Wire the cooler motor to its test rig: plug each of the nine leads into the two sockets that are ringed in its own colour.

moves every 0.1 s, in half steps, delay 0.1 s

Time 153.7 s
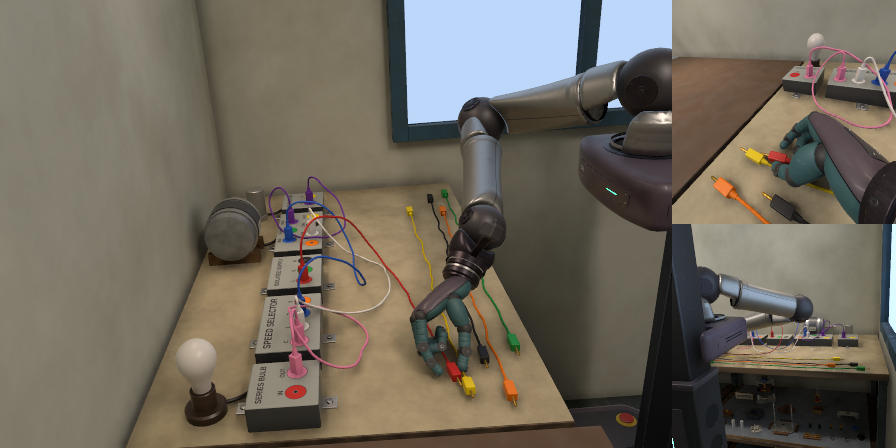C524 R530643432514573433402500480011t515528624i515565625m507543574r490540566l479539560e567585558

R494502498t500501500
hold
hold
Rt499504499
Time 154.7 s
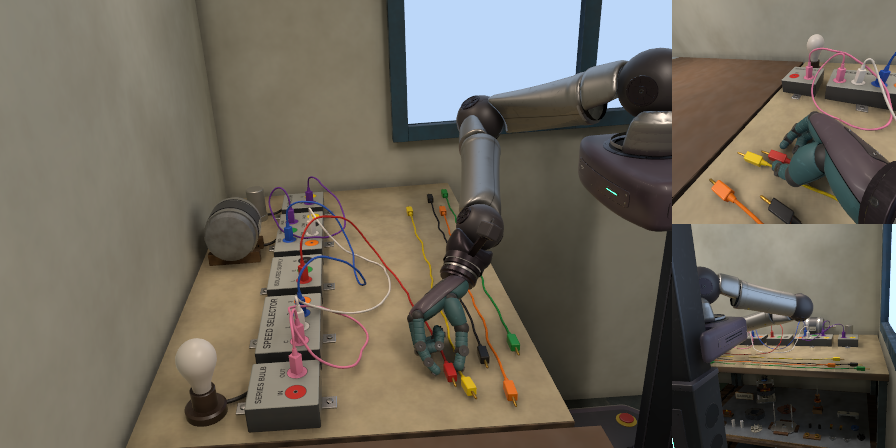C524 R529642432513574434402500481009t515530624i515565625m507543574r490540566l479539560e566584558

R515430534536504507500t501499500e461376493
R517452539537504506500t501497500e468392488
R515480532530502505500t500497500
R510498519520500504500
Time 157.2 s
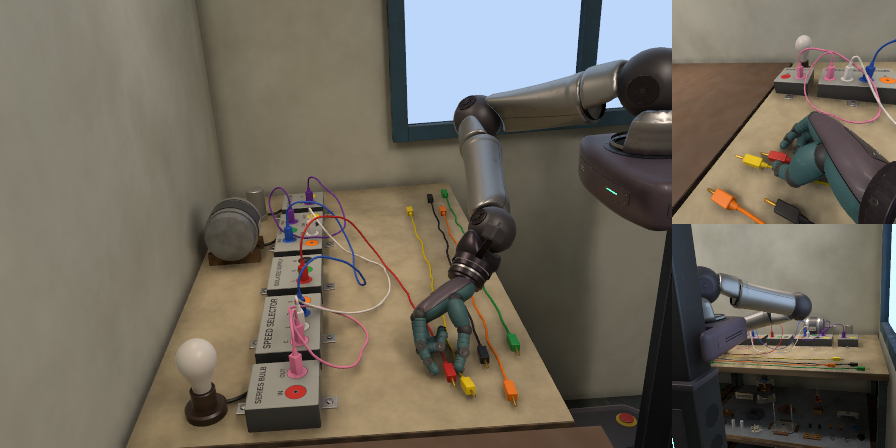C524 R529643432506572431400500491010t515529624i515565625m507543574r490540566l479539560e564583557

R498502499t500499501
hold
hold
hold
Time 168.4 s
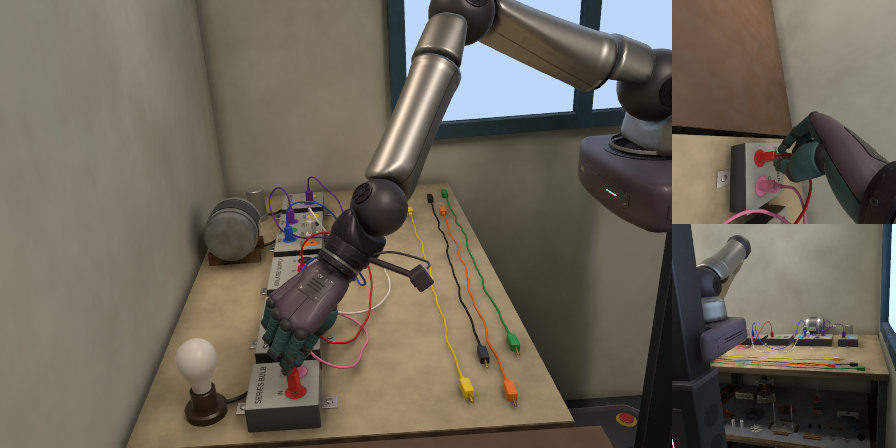C524 R475624413463592511445488417000t515536624i516557626m506544574r490540566l478540559e545524491

Rt501505498i501494498m500500499r500500499l501500500
Rt501514495i502487495m500500498r500501498l501500498
Rt502524490i504478489m500500497r500500497l500500498
Rt503527488i505474487
Ri505475487m500500497r500500497l500500498
Rt503524489i504476488m500500497r500500497l501501498
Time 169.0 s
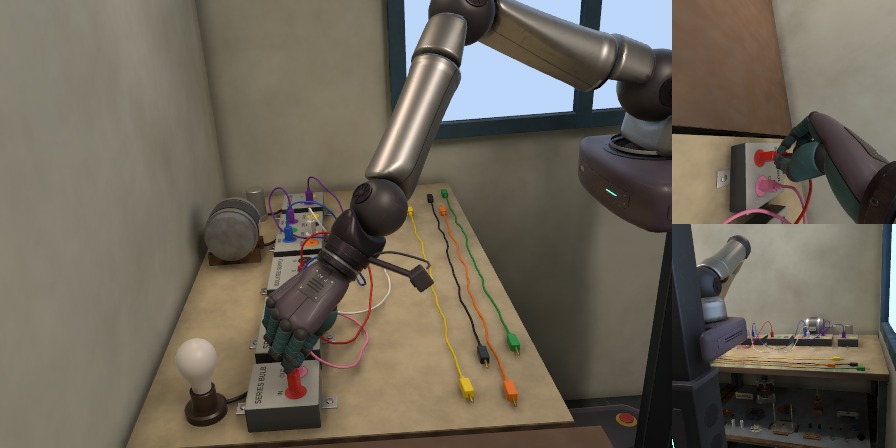C524 R475624413463592511445488417000t516538623i517554625m506544570r490540562l479540557e545524491

R503502503t502521491i504479490m500500497l501501498
R505506504t502518493i503482492m500500497r500500497l500501498
R506510505t501515495i502486494m500500497l500500498
R508514507t501512496i502488495m500500497r500501497l500500498
R509520508t501509497i501490496m500500497l500501498
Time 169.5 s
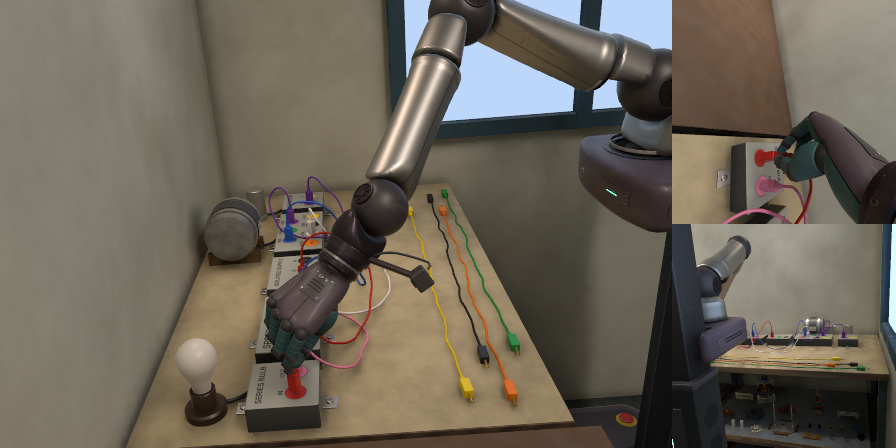C524 R475624413462592511445488417000t515539623i517554625m506544567r491540559l479541554e544524492

R508522509t501507498i501491497
R506526511t502507498m500501498r499501499l500501499
R505524510t503511497i502486495
R506524508r499501499
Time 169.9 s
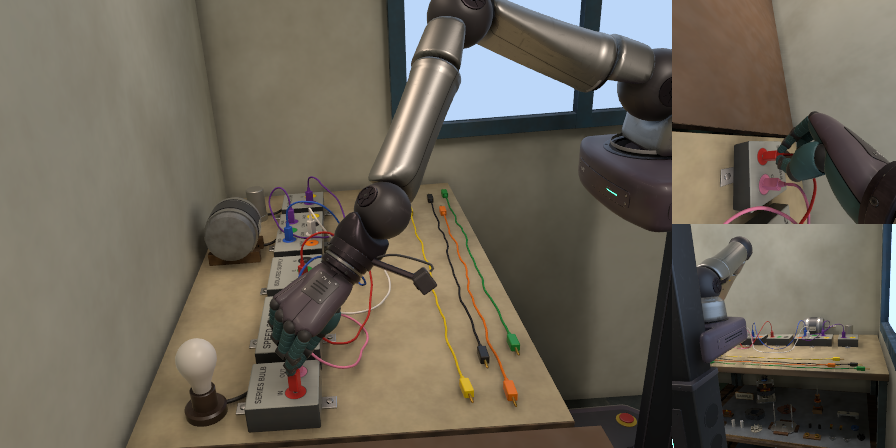C524 R476625413462592511446487417000t513539623i516556625m506544564r491541557l478542552e544526493

Rt504510497r500502499
R506526508t504508498i502488496
R503520505t504506499i502490497
R499510502t503504499i501491497
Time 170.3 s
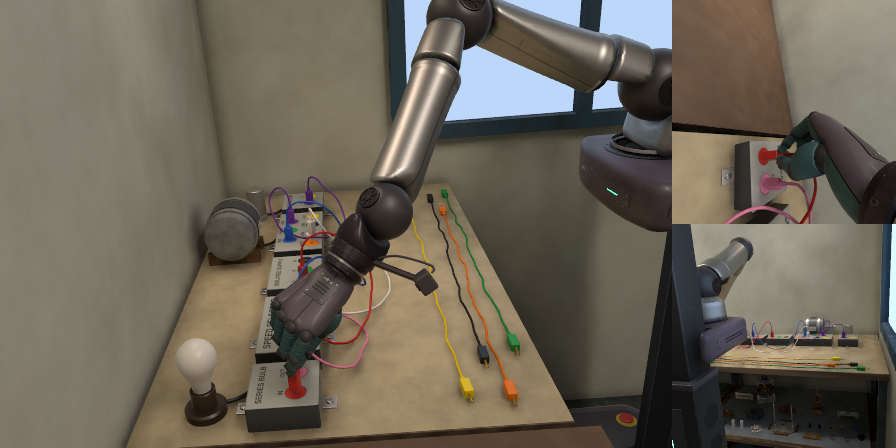C524 R477625413461592510446487417000t512540623i516557626m506545563r490543556l478542551e544526493

R496500499t503502500i501492498m500500501r500499501
Rt503501499i501494498m500499502r500499502l500499501
R499500502t503501500i501495499m500499504r500499503l501499502
Rm500499504r500499504l501499503
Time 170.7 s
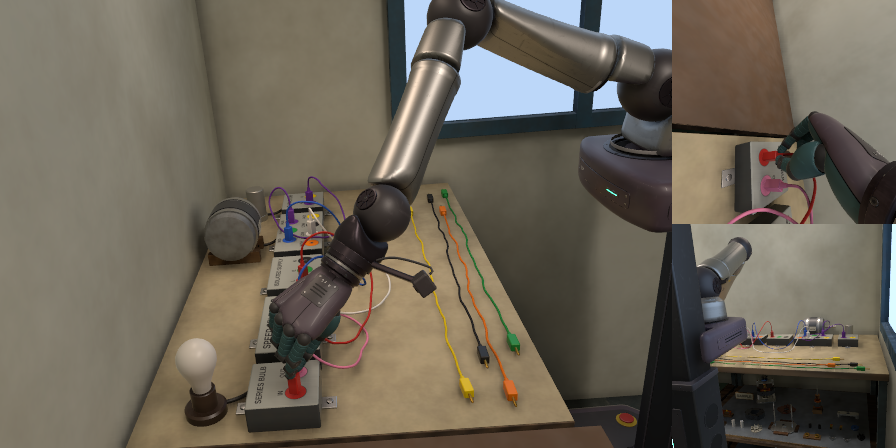C524 R476626413462592511445488417000t513539624i516556626m506545564r490542557l478542551e544526492

Ri500497499m500499504r500499504l501499503
Rt501501500m500500503l500499503
Rr500500502
Rt501499500i500500499m500500502r500500502l500500502
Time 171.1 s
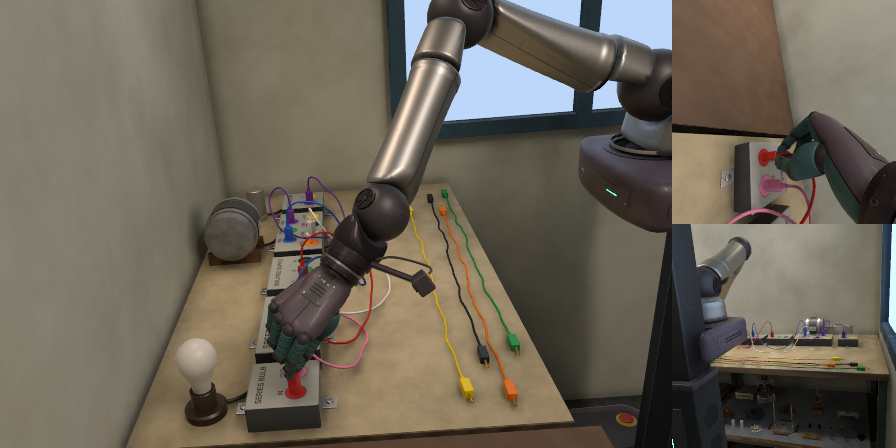C524 R476626413463592511445488417000t514538624i516556626m506544569r490541561l479540556e544525492

Rt502494500i500505500m500499503r500499503l500500502
Rt501491500i499508500m500499504r500498503l501499503
Rt502491500i499508500r500499503
R502500501m500500502l500500502
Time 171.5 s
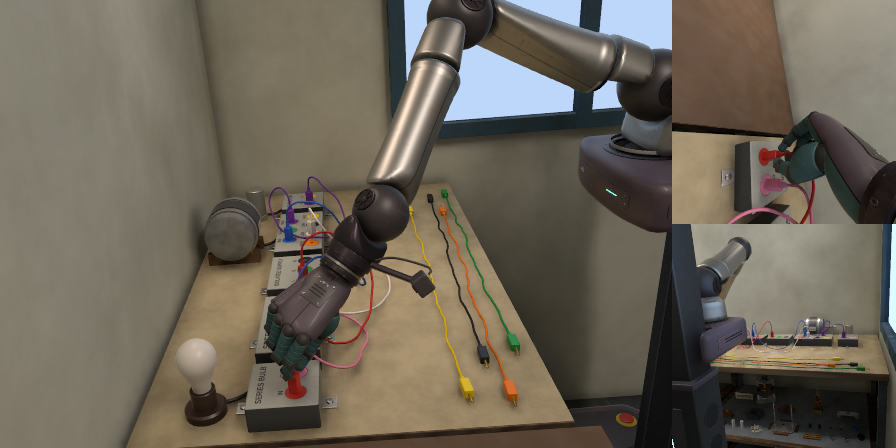C524 R476626413463592511445488417005t515532624i516561625m506543572r490540564l479539558e544526492

Rt500498500m500501502r500501502l500500501
hold
R502498501r499500501
R506490500
R511482499
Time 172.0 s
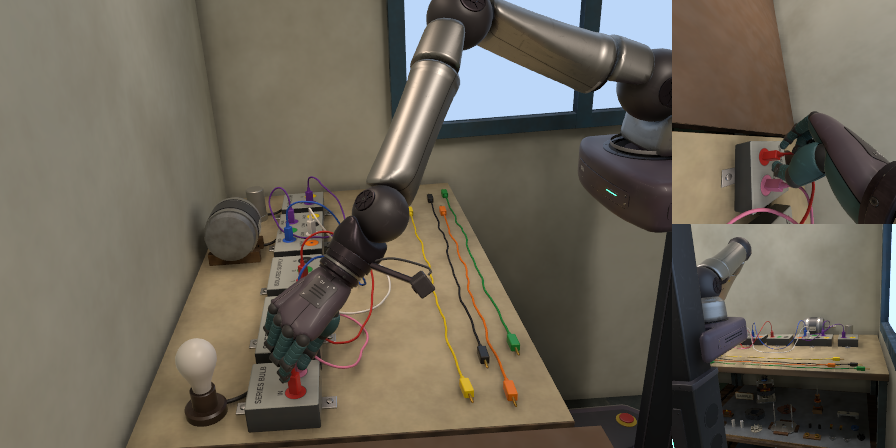C524 R476626413463592511445488417011t515528624i515565625m507544574r490540567l479539560e544526492

R523464498
R535448499498502499500e519458509
R551436502491510495500r501500499
R567434505485516490500
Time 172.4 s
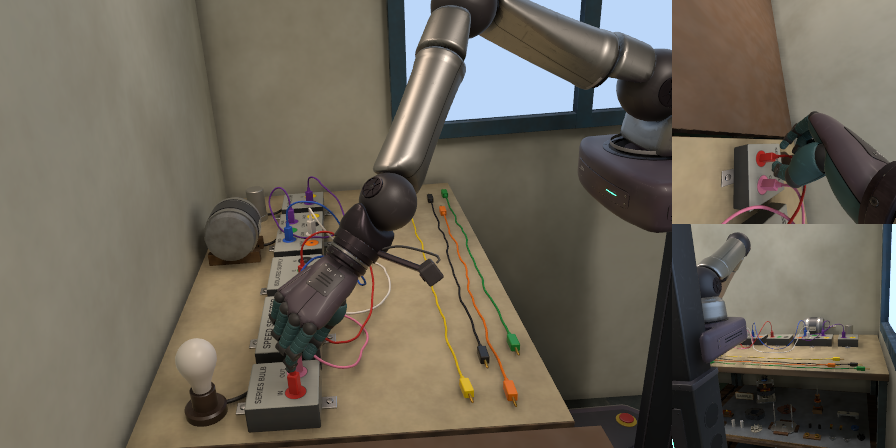C524 R479621412463592511445488417011t515528624i515565625m507544575r489540567l479539560e546522492

R580444514479524484500
R589456522475528481500
R594472529472532478500e517476563
R597486534470534477500e511490570
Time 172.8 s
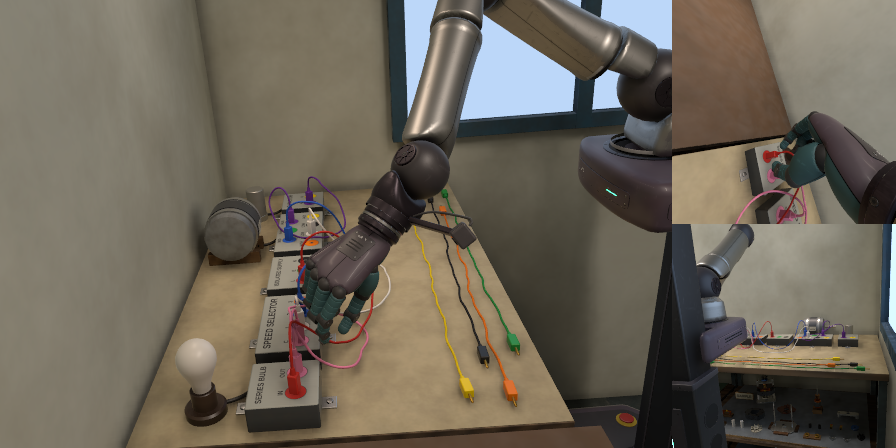C524 R492612414472596504433484427011t515528624i515565625m507544575r490540566l479539560e550513499

R598500537470534477500e505504571
R598510537470534477500e501516569
R598520537470534477500e495530570
R595528537470536477500e491544569
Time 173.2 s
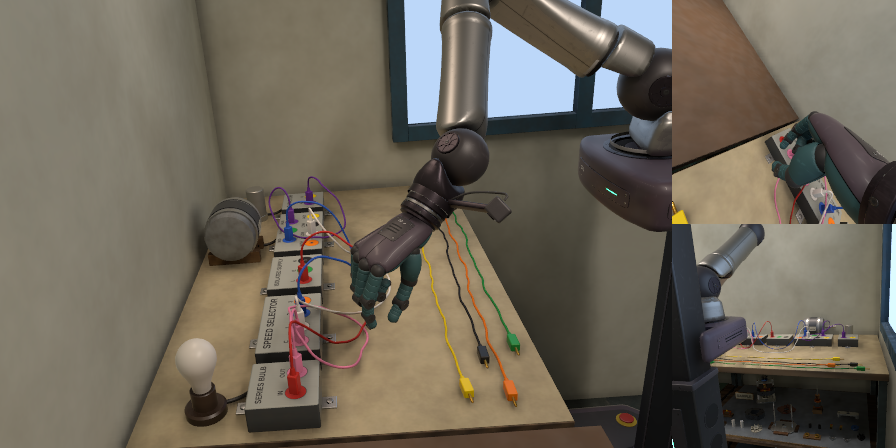C524 R506612419483598493420482442011t515528624i515565625m507544575r490540566l479539560e551513510

R592536537469536478500e486560568
R588544536469536478500e483574565
R585554534469534478500e480590562
R579560531470534477500e479604561
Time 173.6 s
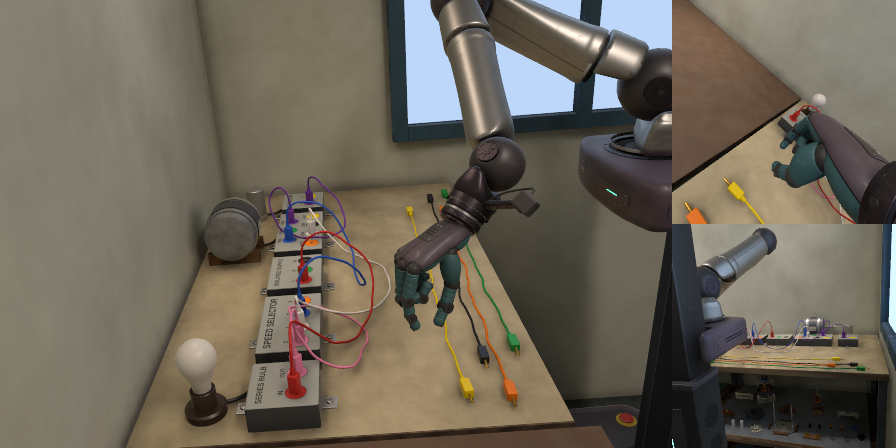C524 R523618425494597477407486465011t515528624i515565625m507544575r490540566l479539560e549521521

R567566526470534477500e481614552
R555566522470534477500
R539560516472530481500
R526548512478524483500
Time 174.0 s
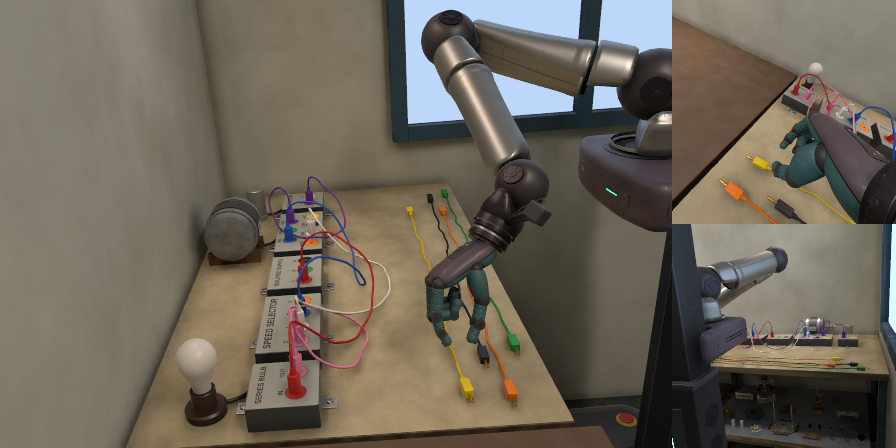C524 R534629429501592461401494485011t515528624i515565625m507544575r490540566l479539560e546539531

R515530507485516490500
R507516504492510493500
hold
R502502501498502499500
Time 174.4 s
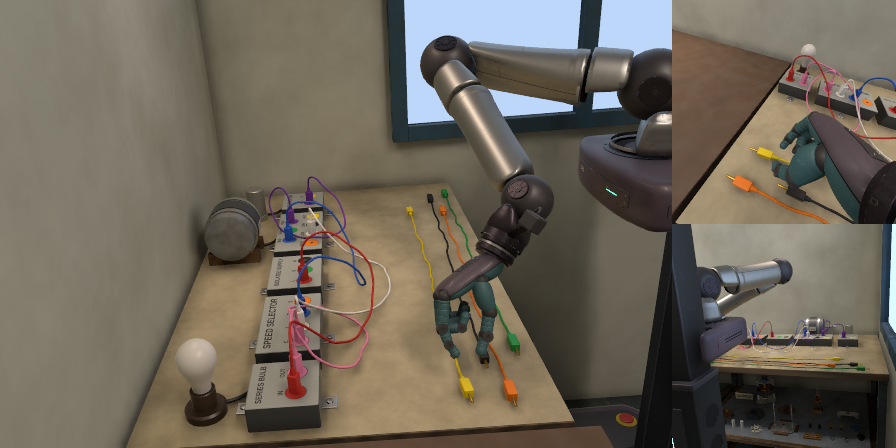C524 R536634430502588453400500495011t515528624i515565625m507544575r490540566l479539560e546550535

hold
hold
hold
R500504494494500500500
R497510485487498499500
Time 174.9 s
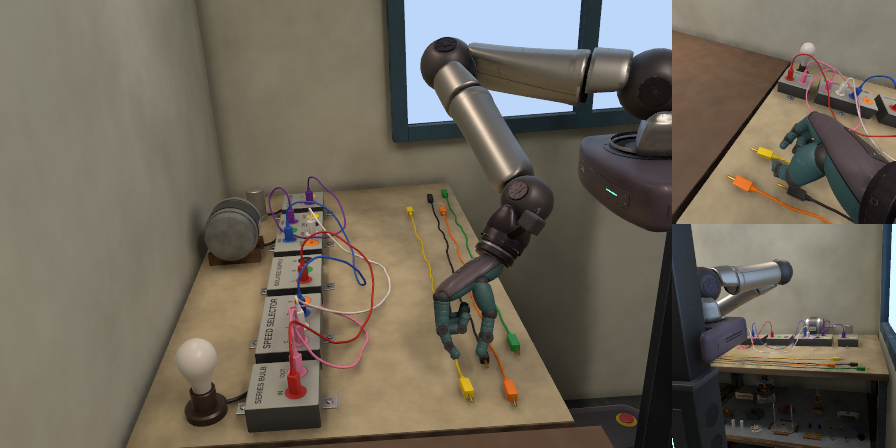C524 R536634430502588453400500495011t515528624i515565625m507544575r490540566l479539560e546551535

R493526475476498500500
R489538470466496500500e520602538
R490546475463496500500e533622547
R494544482464494498500e542616550
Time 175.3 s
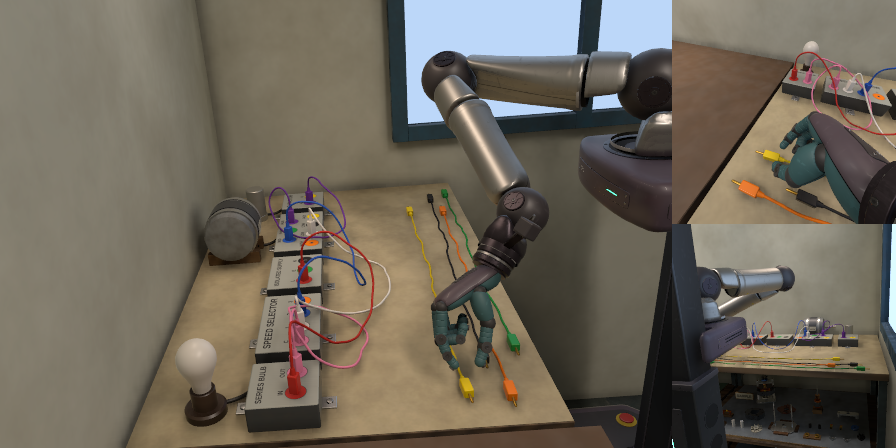C524 R535637426503583444400500494011t515528624i515565625m507544575r490540566l479539560e547560538

R499534492474496499500
R501520498484498500500
hold
hold
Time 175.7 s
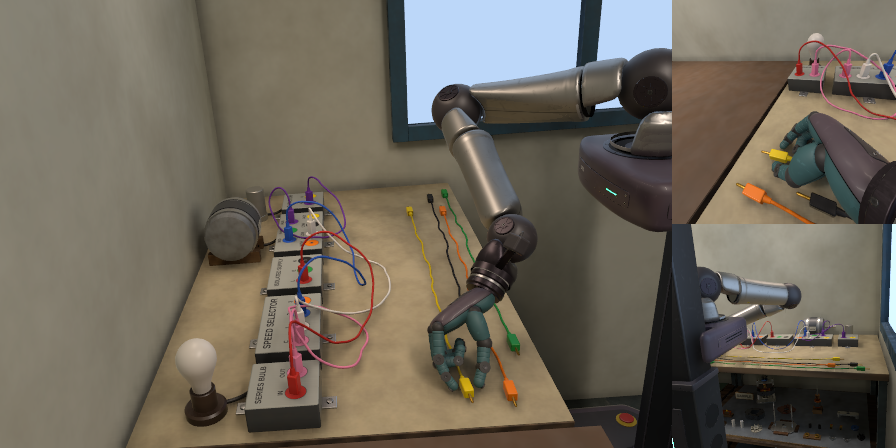C524 R534643423506573432400500492011t515528624i515565625m507544575r490540566l479539560e552575544

hold
Rt499502500i500498500
Rt500509498i501491498m500500498r500500498l500500498
Rt501517495i503484495m500500497r500500497
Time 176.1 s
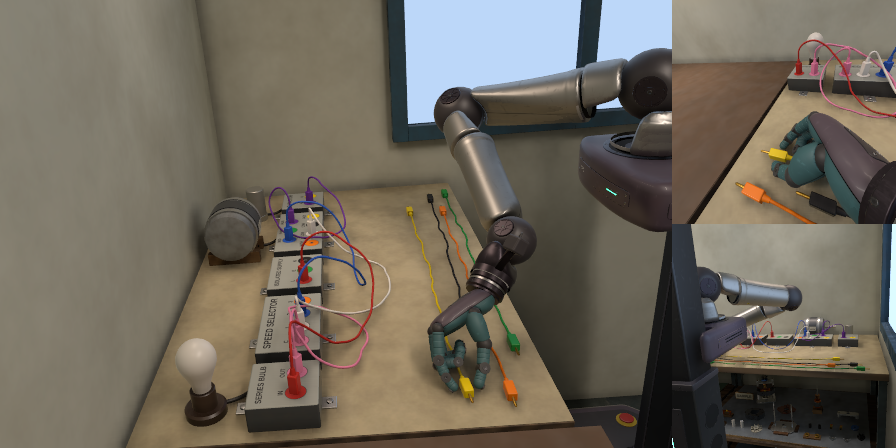C524 R534643423506572431400500492011t516528624i515565625m507544575r490540566l479539560e553576545

Rt502525491i504476490l501500497
Ri503481492m500500497r500500497l501501497
R502492501t501512496i502488496m500500497r500500497
R502482504t500507498i501492498m500500497l501500498
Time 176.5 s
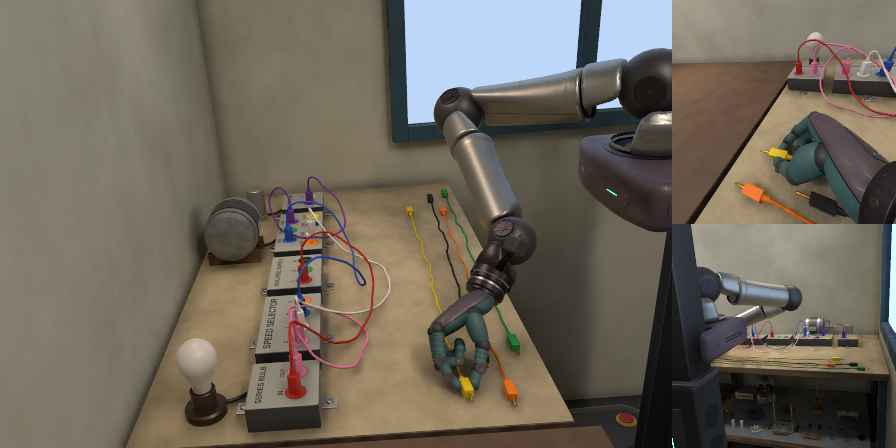C524 R534643423506572431400500492001t516535623i516558624m507544571r491540563l479539557e553576545

R497466519503498503500m500500497r500500497l500500498
R489448540510496506500t501507498m500500497l500500498
R479436570519492509500t501510498i502489497m500500497r499500497l500500498
R473430595528490514500e525338538
